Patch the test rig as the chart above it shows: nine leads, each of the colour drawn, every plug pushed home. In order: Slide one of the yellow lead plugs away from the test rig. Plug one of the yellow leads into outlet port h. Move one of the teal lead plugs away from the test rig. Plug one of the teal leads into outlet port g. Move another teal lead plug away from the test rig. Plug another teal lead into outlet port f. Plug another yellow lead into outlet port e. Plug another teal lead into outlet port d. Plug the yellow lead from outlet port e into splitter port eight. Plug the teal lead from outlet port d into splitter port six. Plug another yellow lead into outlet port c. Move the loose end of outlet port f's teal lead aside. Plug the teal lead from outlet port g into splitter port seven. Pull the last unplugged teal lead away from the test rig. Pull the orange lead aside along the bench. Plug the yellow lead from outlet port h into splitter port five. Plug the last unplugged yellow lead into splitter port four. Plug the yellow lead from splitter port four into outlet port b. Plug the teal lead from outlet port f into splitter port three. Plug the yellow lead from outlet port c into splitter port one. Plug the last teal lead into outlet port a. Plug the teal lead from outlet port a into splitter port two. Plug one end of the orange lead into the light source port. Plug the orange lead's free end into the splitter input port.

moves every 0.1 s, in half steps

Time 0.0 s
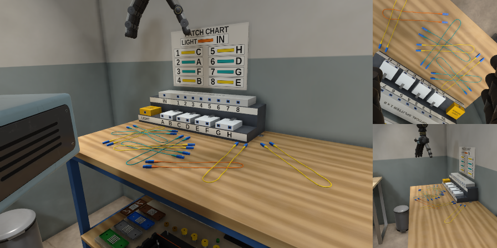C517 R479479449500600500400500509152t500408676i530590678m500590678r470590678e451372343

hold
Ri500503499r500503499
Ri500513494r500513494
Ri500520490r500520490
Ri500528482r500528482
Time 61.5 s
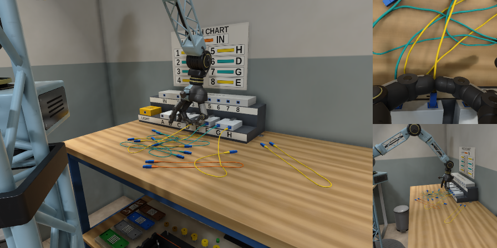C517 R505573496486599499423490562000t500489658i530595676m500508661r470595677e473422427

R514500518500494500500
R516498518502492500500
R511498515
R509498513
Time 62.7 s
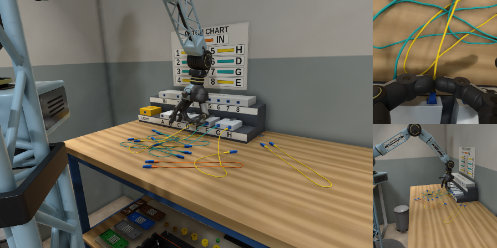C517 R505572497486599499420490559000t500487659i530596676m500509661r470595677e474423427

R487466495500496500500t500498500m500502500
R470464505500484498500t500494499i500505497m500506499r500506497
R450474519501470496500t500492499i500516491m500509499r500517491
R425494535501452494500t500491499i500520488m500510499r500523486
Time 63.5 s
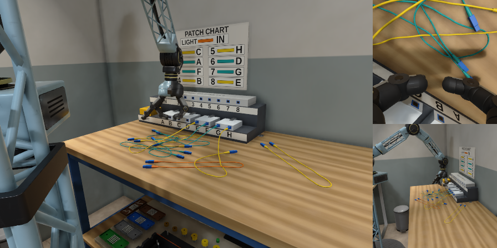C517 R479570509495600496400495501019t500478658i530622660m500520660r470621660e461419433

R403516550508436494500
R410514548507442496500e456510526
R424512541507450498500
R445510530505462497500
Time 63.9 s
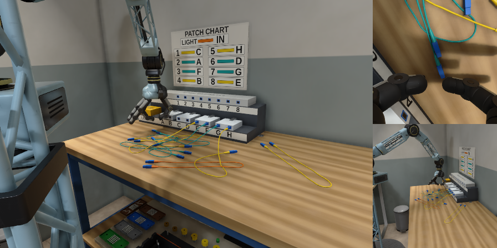C517 R462573519499600499407499462020t500477658i530624657m500520660r470624657e453421438

R465506518504476499500
R484502508502488500500
hold
hold
R500500500
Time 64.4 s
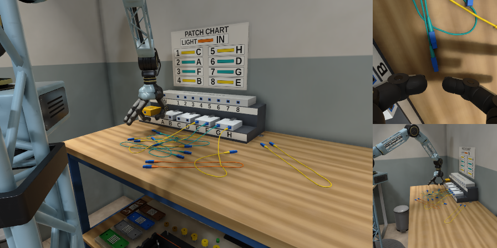C517 R458573520500600500411500455020t500477658i530624657m500520660r470624657e451422439

R500504500
R501518496
R502536492500500502500
R502550492499500504500
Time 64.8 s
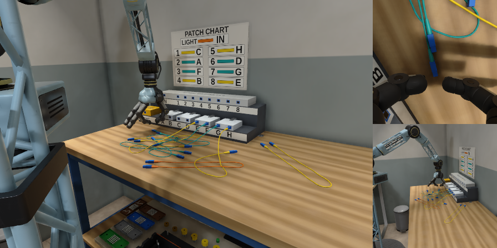C517 R459578519499600500411499455020t500477658i530624657m500520660r470624657e452424440

R503552495499500504500t500502500m500498500
R501542496t500505500m500495500
R500528498t500505500
R499514498t500504500m500495500
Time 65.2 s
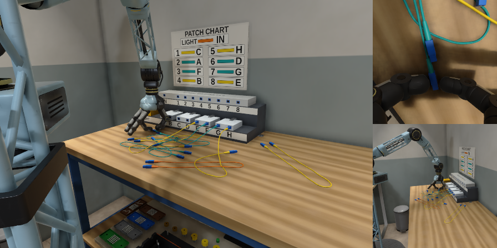C517 R459586519498600499411497455012t500481658i530624657m500516660r470624657e454431443

Rt500504500m500495500
R500500500m500495500
Rt500504500m500495500
Rt500500499m500499499
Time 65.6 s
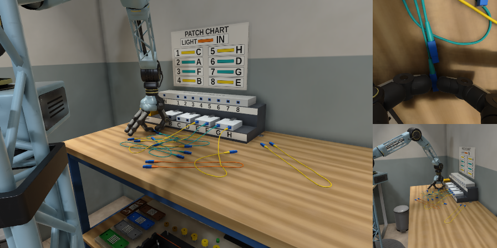C517 R459586519498600499411498455005t500484658i530624657m500512661r470624657e454431443

Rt500501499i500498501m500497498r500498502
Rt500502497i500494505m500494496r500493506
Ri500493506
Ri500492506r500492506
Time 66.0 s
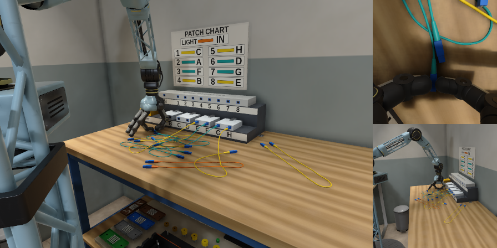C517 R459586519498600499411498455003t500484657i530619662m500510659r470618662e454431443

R498498500500498500500t500503499i500492506r500492506
R495488497500496500500t500504499i500492506m500495498r500492506
R489478493500490500500i500492505r500492505
R473478483500474500500t500504498i500492505m500494497r500492505
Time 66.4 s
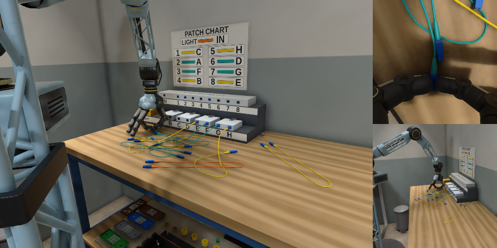C517 R457583518498600499413498450003t500485657i530608669m500510659r470609669e454429442

R459486473500460500500t500504498i500492505r500492505
R448494469500452500500i500492505m500493497r500492505
R448496469500452500500i500492504r500492504
R454504470498458500500
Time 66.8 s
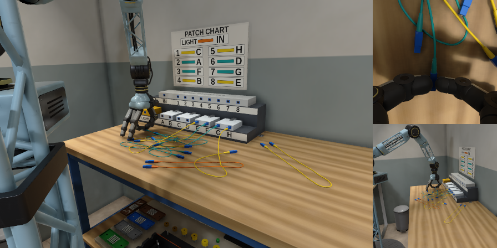C517 R447582511499600499435498424002t500484657i530599675m500510660r470599675e453424440

R465512477498466501500
R477518486500478502500t500505498i500497501r500496501
R489518493500490500500t500504498m500495497r500498501
R497514497t500501499i500499500m500498499r500501500
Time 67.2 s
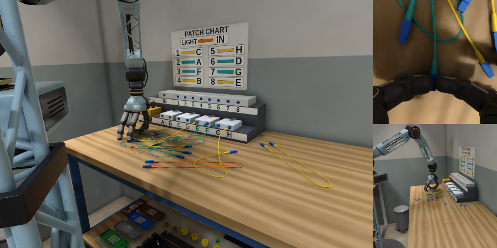C517 R443585509499600497446497416002t500485658i530597675m500510660r470596676e453425440

Rt500499500i500501500m500501500r500501500
R500510498i500501500r500501500
R499508498504500499500t500498500
Rt500498500m500502500
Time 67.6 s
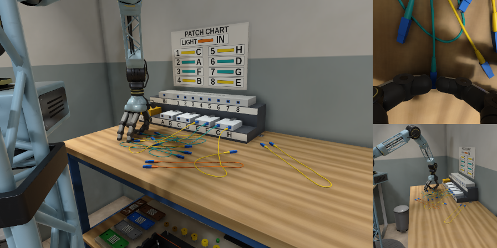C517 R443585509497600496446495416004t500483658i530598675m500511660r470597675e454426440

Rt500496500m500504500
Rt500495500i500506497m500507500r500507497
Rt500497500i500516491r500520487
Ri500516490r500522486
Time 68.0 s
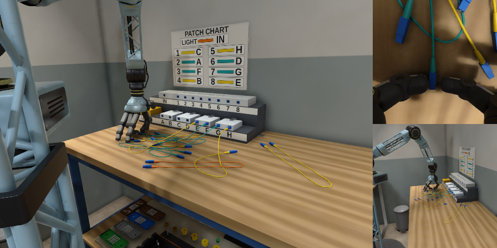C517 R443586509498600496446496416015t500479658i530609669m500517660r470609669e454426441

Ri500522483r500519486
Ri500514489r500511491
R505500497i500509493
R515502489500500500500
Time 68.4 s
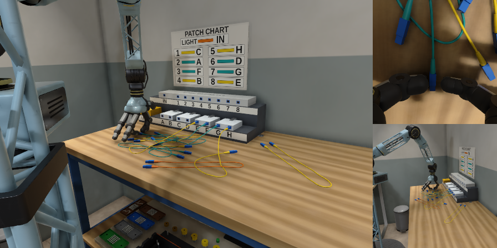C517 R444586509498600498446497416016t500479658i530625657m500518660r470624658e453426441

R527504482498500501500
R531504481495500503500
R529504482
R517502490
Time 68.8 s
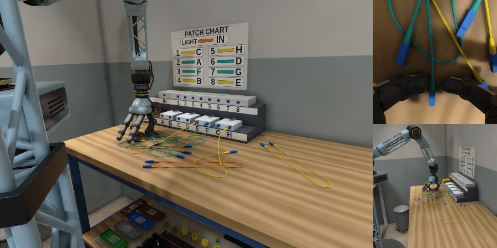C517 R449587505497600496446495416016t500479658i530625657m500518660r470624657e458426439

R507500496
hold
hold
R502500500t500503500m500497500
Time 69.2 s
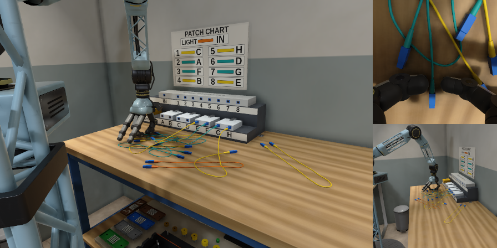C517 R450587505497600496446495416016t500479658i530625657m500518660r470624657e458426438

R501502502t500505500m500495500
hold
Rt500504500m500495500
Rt500503500m500495500
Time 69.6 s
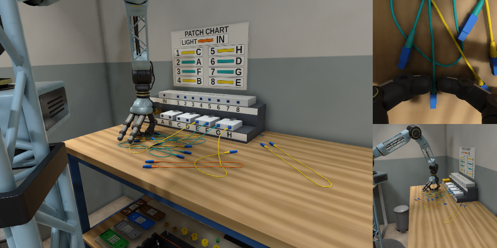C517 R450587505497600496446495416005t500484657i530625657m500513660r470624657e458426438

Rt500503500m500495500
Rt500503500m500495500
Rt500504500
Rt500499500m500500499
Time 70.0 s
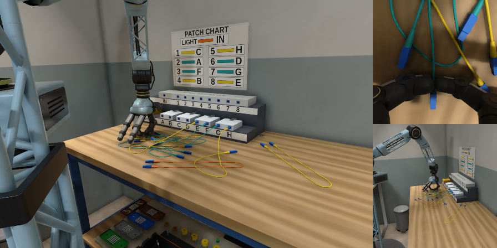C517 R450587505497600496446495416000t500487658i530625657m500508660r470624657e458426438

Rt500501499i500499501m500496497r500498502
R500500500t500502499i500497502m500494497r500496504
Ri500497503m500495498r500495504
R500496500t500503499i500497502m500495498r500495504
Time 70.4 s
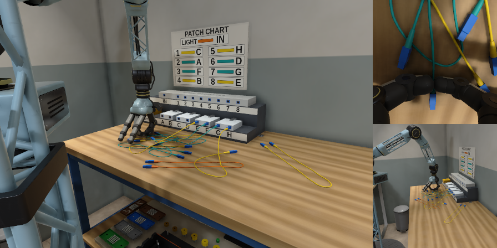C517 R450587505497600496446495416000t500487657i530622659m500508660r470620661e458426438

R500480500i500495504m500494497r500497502
R504458499500506500500t500504498m500493496r500497503
R518436494498526500500i500495504r500496503
R534426488496548499500t500505497i500496503m500492495
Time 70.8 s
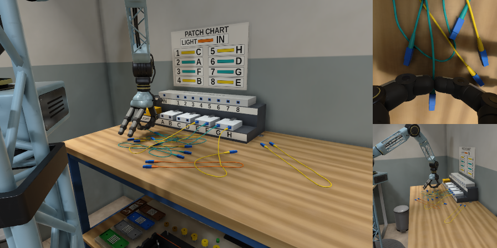C517 R452578504497600495436495423000t500487657i530617664m500507660r470616664e458421435

R549438485494568499500i500496503m500491495r500499501e488452474
R560458482492582498500t500506497i500497502m500490495r500498501
R562480482492588498500
R564492481492588500500t500507496i500497502m500489493r500499500
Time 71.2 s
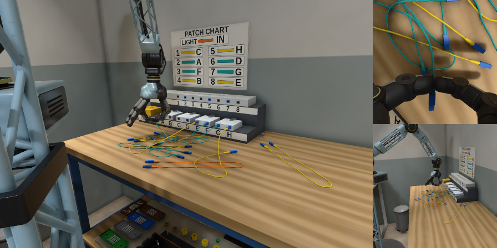C517 R464570501495600494404493471000t500487658i530613666m500507660r470613666e457413431

R565496479494586500500t500508496m500488493r500497502
R565498479494586500500
R563500480493586502500t500509495i500497502m500486492r500496503
R562502482493584502500m500485491r500497502
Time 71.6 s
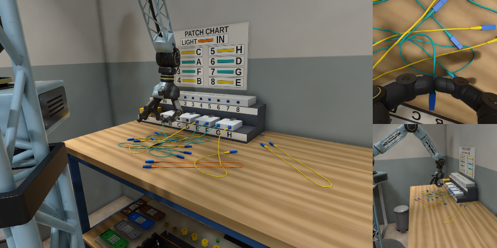C517 R477569497489599494406492533000t500487658i530610668m500507660r470610668e459413430

R564506493495572503500t500510494i500497502m500484490
R560512509497556503500i500497502r500498501
R545516519500532502500t500511494m500483489r500498501
R529516524500512500500
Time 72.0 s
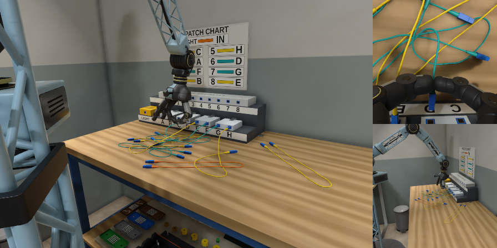C517 R488572499486599497423491563000t500487658i530608670m500507661r470607670e464418430

R515508516t500512493i500498501m500482488r500498501
R505502505500500500500t500512492i500497501m500481486r500498501
Ri500497501m500480486r500497502
hold
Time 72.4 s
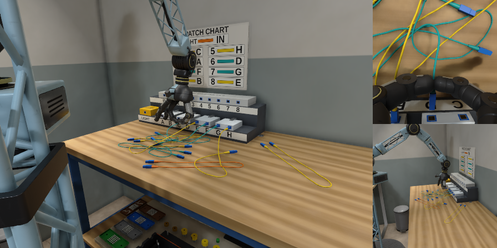C517 R489572500486599497423491563000t500487658i530604671m500507661r470605671e465420431

Rt500513491i500498501m500479485r500497502
hold
R501500502500500498500t500514491i500498502m500477484r500498501
R506502510
R509502515499498498500t500515490i500497502m500476482r500497501
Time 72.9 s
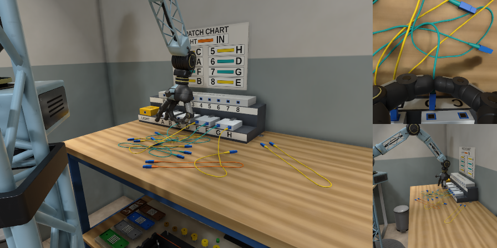C517 R490573501487599497423492563000t500487658i530602673m500507661r470602673e464420432

R511502513499498498500
R509500513t500516489i500497501m500475481r500497501
R510500511
R510502511i500498501m500474480r500498501
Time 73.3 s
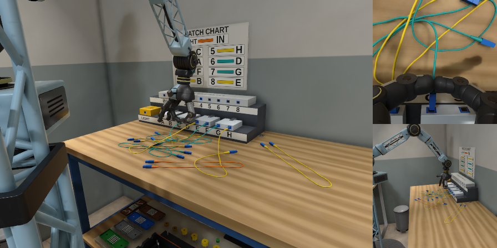C517 R492573504488599496422493563000t500488658i530599674m500507661r470599674e464422433

R510500511
R510500511t500517488i500497501m500473478r500498502
R511500513
R513500515i500497501m500472478r500497501
